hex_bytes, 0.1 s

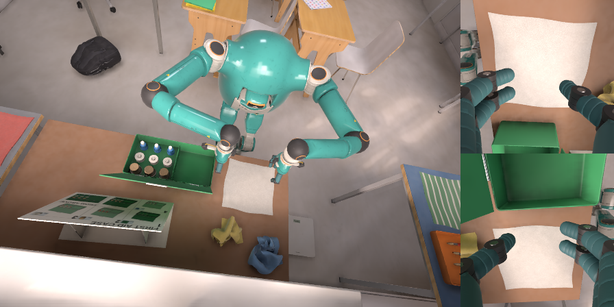R 105 824 355, -1 100 1, 12 -1 99, 49, tips 0 -34 146, 12 33 147, -12 33 147. L 348 829 329, 1 100 0, -11 0 -99, 50, tips 0 34 145, 12 -33 146, -12 -33 147. Base. Camera 1028, 17 89 43, 98 -18 0

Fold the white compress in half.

8008008008008008009B68008008008008008008008008008008008008008008009B08008008008008008008008008008028A0800
